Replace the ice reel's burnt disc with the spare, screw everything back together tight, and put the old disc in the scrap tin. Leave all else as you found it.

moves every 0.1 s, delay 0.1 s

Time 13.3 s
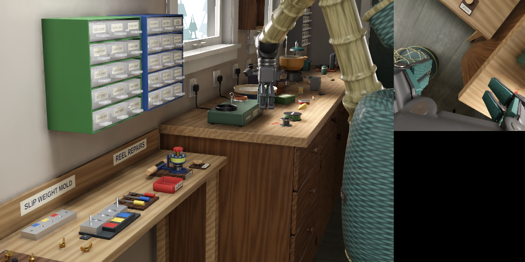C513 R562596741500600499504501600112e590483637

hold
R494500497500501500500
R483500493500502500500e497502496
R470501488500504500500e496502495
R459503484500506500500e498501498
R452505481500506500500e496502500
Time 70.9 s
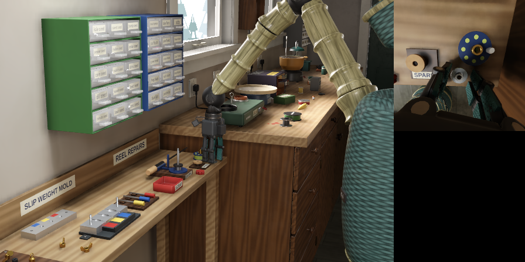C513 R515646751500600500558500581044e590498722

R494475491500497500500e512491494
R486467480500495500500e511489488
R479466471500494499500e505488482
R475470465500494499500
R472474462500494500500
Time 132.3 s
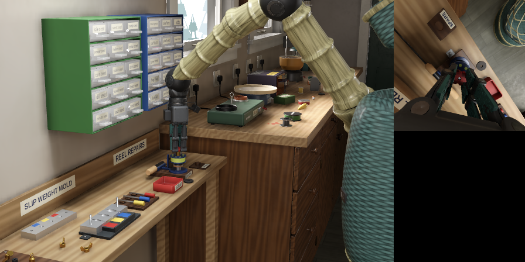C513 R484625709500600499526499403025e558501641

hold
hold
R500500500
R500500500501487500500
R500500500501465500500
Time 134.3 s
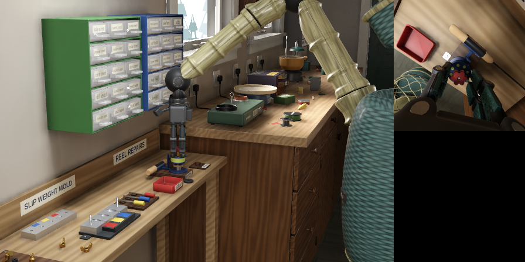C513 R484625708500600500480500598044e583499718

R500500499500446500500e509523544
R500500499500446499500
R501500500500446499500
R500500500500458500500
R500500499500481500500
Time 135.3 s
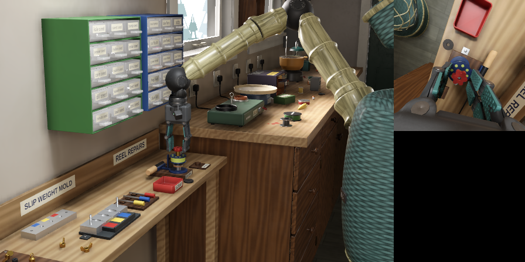C513 R484625709500600500403500525044e587512738

R500500499500500500460
R500500500500500500460
R500499500500500500469
Re501501503
hold
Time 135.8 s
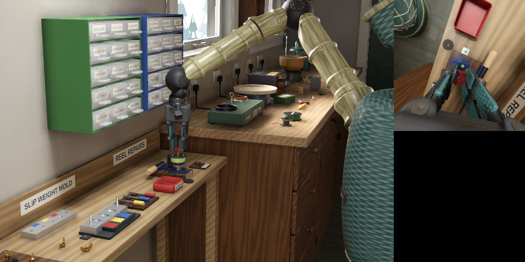C513 R484625708500600500403500525021e587512739

R500500500500513500500
R500500500500535500500
R500500500500550501500e495477467
R500500500500554501500
R501500500501555500500
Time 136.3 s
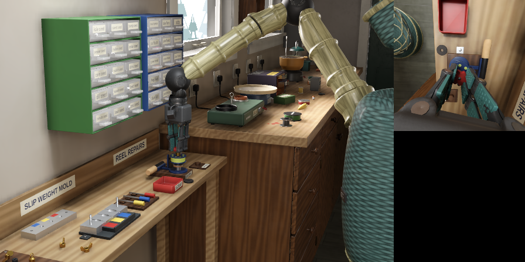C513 R484625708500600499431501572021e585504727

R500500500501555500500e491478455
R500500500501554500500
R501500500501554500500
R501500500501554500500
R501501500501554500500e487489452
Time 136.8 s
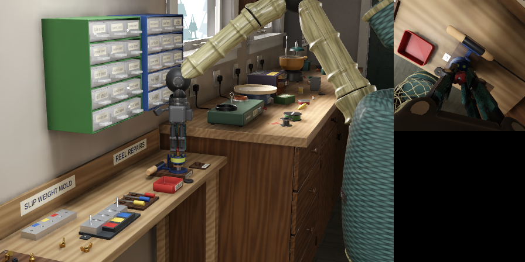C513 R484625708500600499529501596021e579494701

R500501500501554500500
R500501500501554500500
R500501500501554500500
R501501500501554500500
R501501500501554500500
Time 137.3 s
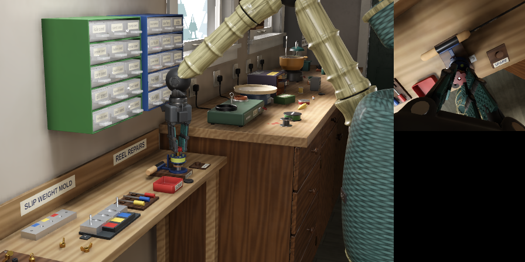C513 R484625709500600499597500523021e571491675

R501501499501554500500e483506453
R501501499501554500500
R501501499501553500500
R501501499501554500500
R501502499501555500500
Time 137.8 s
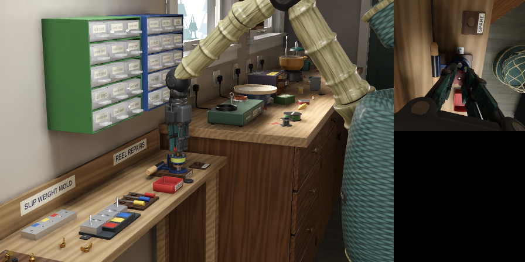C513 R484625709500600499569500427021e562497650

R500502499501541500500
R500501499501519500500
hold
hold
R501501499500500500523
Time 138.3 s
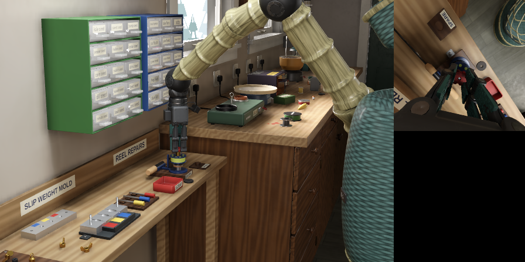C513 R484626709500600500527500404021e558501641

hold
hold
hold
R500500500500496500500
R500500500500476500500
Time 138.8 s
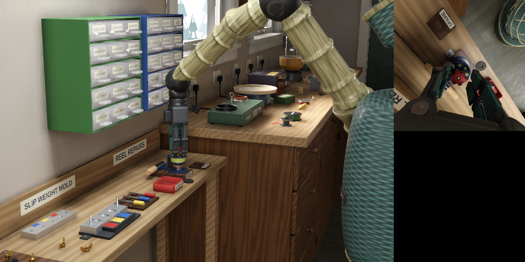C513 R484626708500600500529500404044e558501641

R500500500500456500500
R501499501500447500500e518483543
R500499501500446499500
R500499500500446499500
R500500499500447500500e518491547
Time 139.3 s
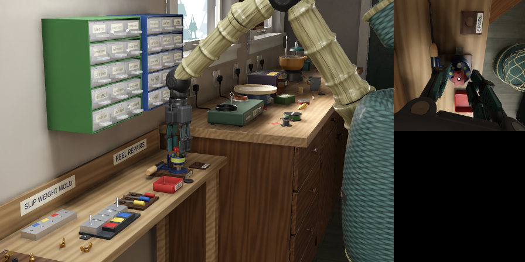C513 R484626709501600500591500459044e566493663

R500499500500446500500
R500499500500446500500
R500499500500446500500
R501500500500446499500e515502549
R501500500500446499500
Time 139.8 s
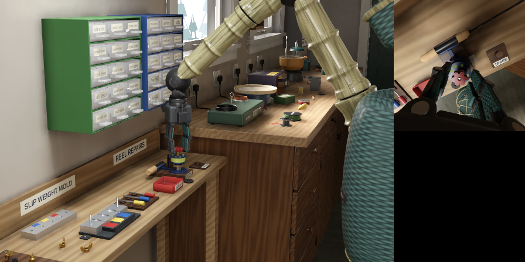C513 R484625709500600500581500558044e575492690

R500500500500446500500
R500500499500447500500
R500499499500446499500e512515548
R500499500500447499500
R500500500500446500500
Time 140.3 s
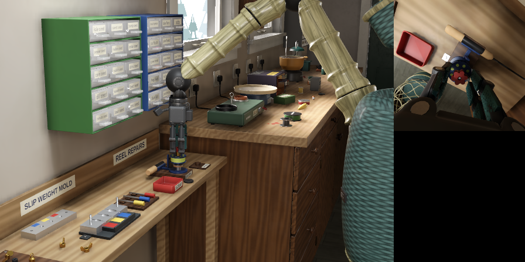C513 R484625708500600500490500599044e582498716

R500500499500446500500e509522544
R500500499500446499500
R500500500500446499500
R500500500500450500500e506525535
R500499499500470500500
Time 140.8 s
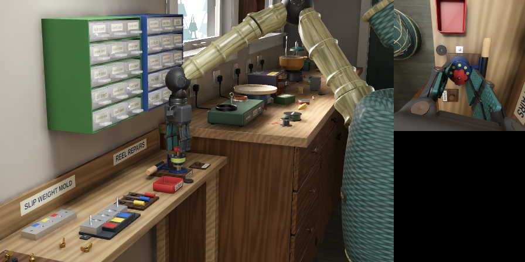C513 R484625709500600500409500542044e586511737

R501500500500490500500
R500500499
hold
R500499500500501500460
R500500499500500500460
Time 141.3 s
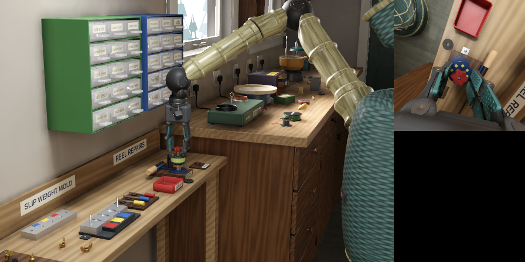C513 R484625709500600500403500525044e587513739

R500499499500500500460
R500500500500500500475
R500500500500504500500
R500500500500522500500
R500500500500541500500
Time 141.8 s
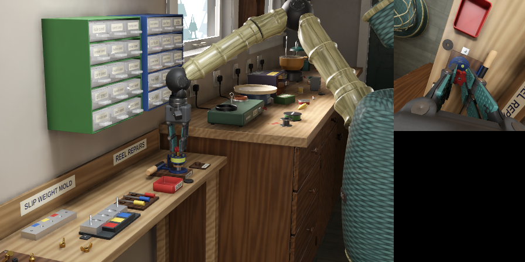C513 R484625708500600500408500539021e586510736

R500500500500550500500e495478468
R500500500500552500500
R500500500500551500500
R500500500501551500500
R501500500501551500500e491482457
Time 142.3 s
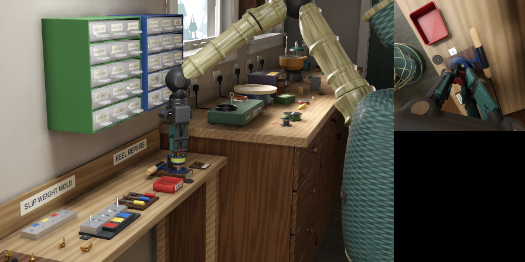C513 R484625708500600499471501596021e582499716

R501499500501551500500
R501499500501551500500
R500499500501550500500
R500499500501551500500
R500499500501551500500e487493454
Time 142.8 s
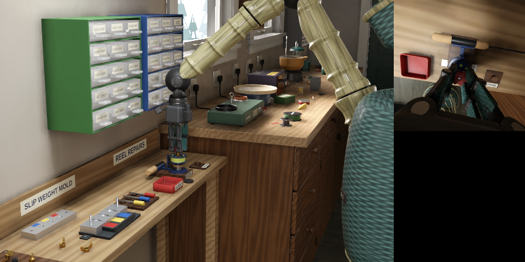C513 R484625708500600499562501578021e576492692

R500499500501546500500
R500499500501539500500
R500499500501532500500
R500499500501526500500
R500499500501517500500
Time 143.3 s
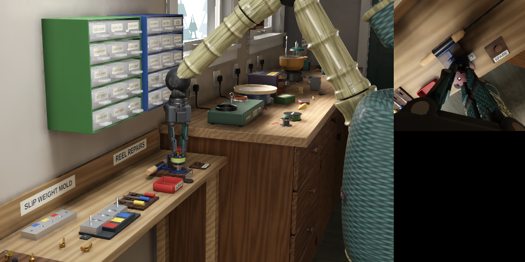C513 R484625709500600499598500520021e571491676

hold
hold
R500499500501504500522
hold
hold
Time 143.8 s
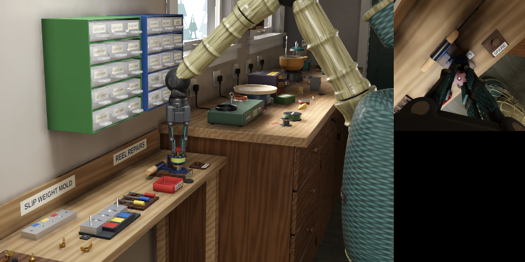C513 R484626709500600500599500512027e570492675

hold
R502496499
R501492499500501500500
R501486498500498500500
R505482492500493500500
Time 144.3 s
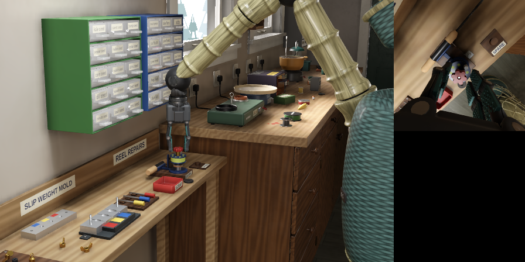C513 R484623709500600500600500510044e573490673

R510484483500488500500
R514497475500483500500
R517512470500480500500
R516529473500478499500e502501511
R512538479500477499500
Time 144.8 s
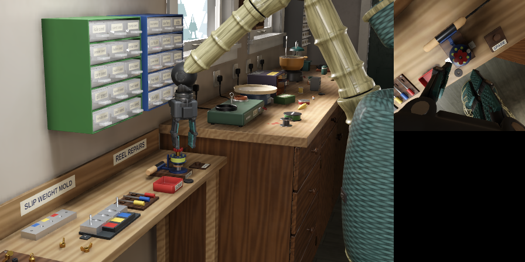C513 R491622697500600501592500539044e579487674

R506540488499480500500
R503536494499484500500
R501529498500490500500
R501524500
R500514499
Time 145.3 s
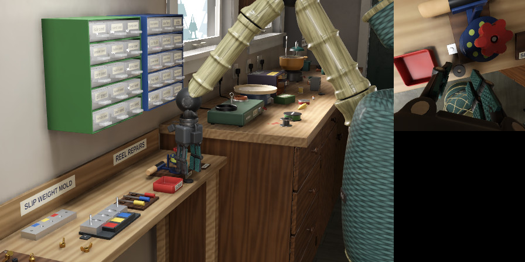C513 R494643692500600500577500564044e570493681

R500506500
hold
hold
hold
R500506499
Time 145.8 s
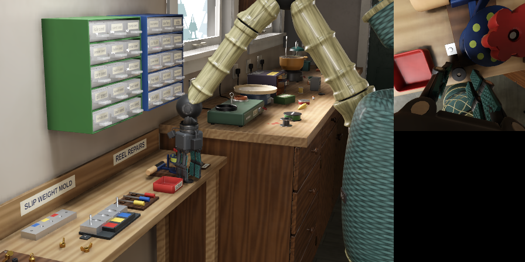C513 R494645692500600500577500564044e569494681

R500512499
R500510500
hold
hold
hold
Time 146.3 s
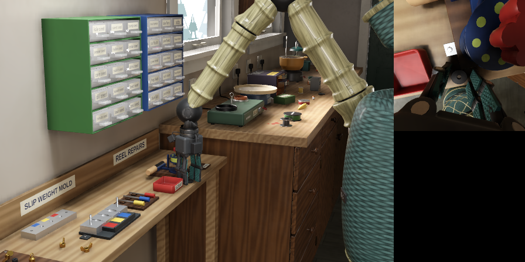C513 R494648692500600500577500564044e567495681

R500500499500500500460
R500500499500500500460
R500500500500500500460
hold
R500499500
R500492500
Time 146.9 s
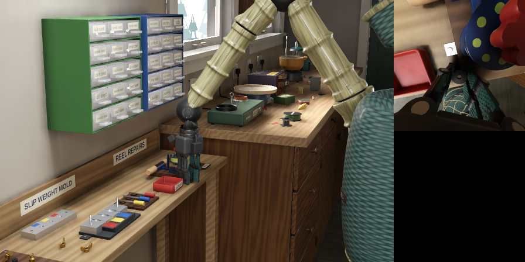C513 R494648692500600500577500564030e567495681

R500484499
R499479498500498500500
R496480495500494500500
R487483486500487500500
R478486475500481499500
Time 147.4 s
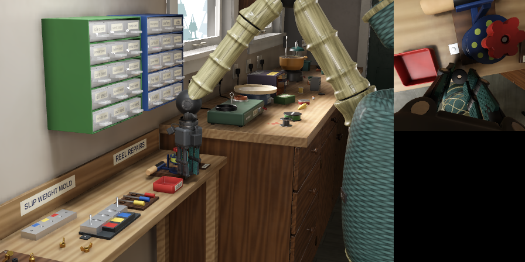C513 R492639690500600500573500569030e572492681

R472492469500477499500e488507502
R471498467500476500500e484510504
R476505473500480501500e483511504
R483509482500486501500
R492507491499492501500
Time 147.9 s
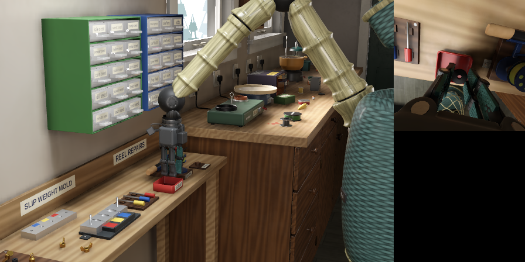C513 R478638675500600501540499592030e564497681

R498504497
R500501500500500500500
hold
hold
R501505500500501500500
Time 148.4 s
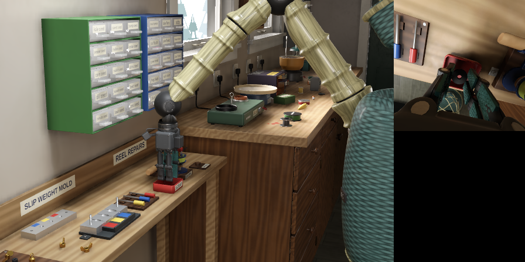C513 R477639674500600500536500593030e563498682

R501510501
R500514500500501500500
R501515500
R501513500
R500508500
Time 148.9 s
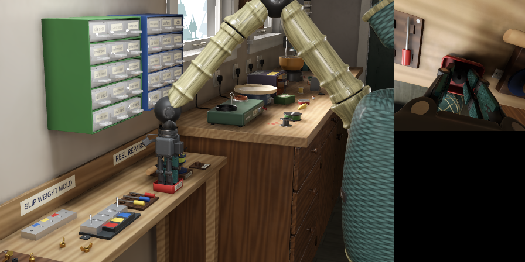C513 R477646674500600500537500593030e559500681

R500504500
hold
hold
R500501500500500500510
R500501500500500500508
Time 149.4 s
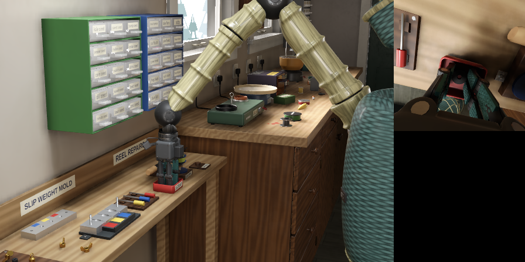C513 R477647674500600500537500593031e558501682

hold
hold
R500497500
R500489500
R501482499
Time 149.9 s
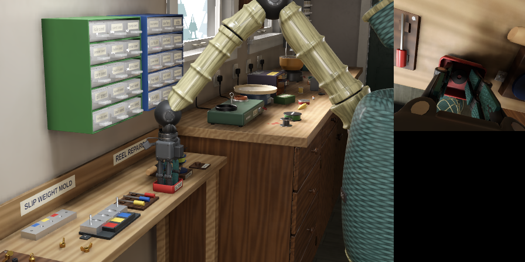C513 R477646674500600500537500593039e560500682

R501478499
R502472499
R505465498
R513457495
R524454490e541476497
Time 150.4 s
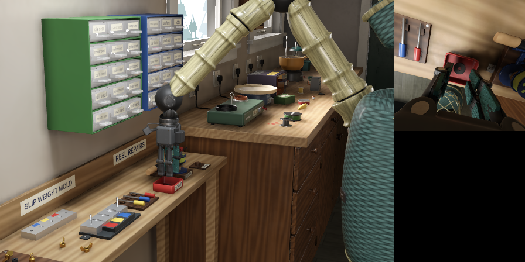C513 R479630673500600500537500593039e572492681

R533456487e546476496
R539461485e549477494
R537469486e544481494
R530479488e533487496
R518489493
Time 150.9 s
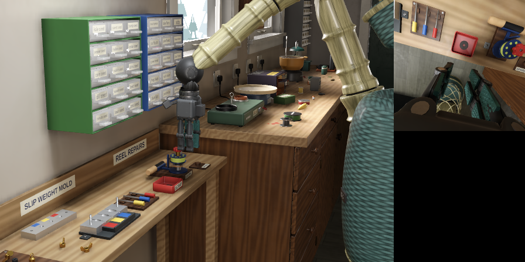C513 R499609666499600500537500593039e596481678

R507497497
R502500499
hold
hold
R500500500500500500540
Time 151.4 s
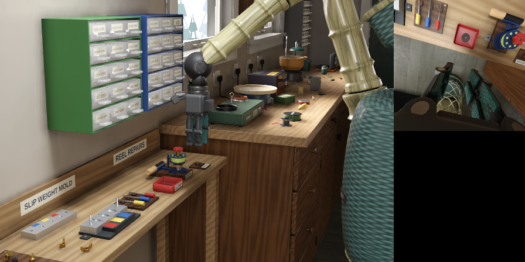C513 R501608665500600500537500593039e598480678

R499500500500500500540
R500500499500500500540
R500500499500500500540
R500500500500500500529
hold
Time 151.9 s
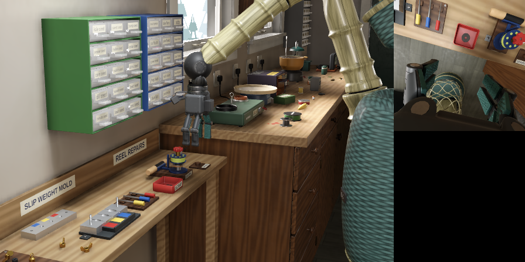C513 R501608665500600500537500593112e598480678

hold
hold
hold
hold
hold
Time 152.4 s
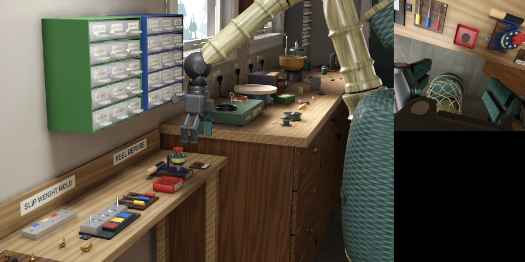C513 R501608665500600500537500593112e597480678

hold
hold
hold
hold
hold
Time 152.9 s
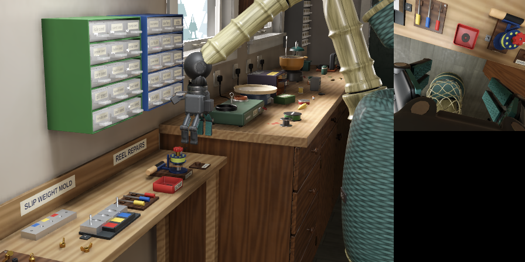C513 R501608665500600500537500593112e597480678

done
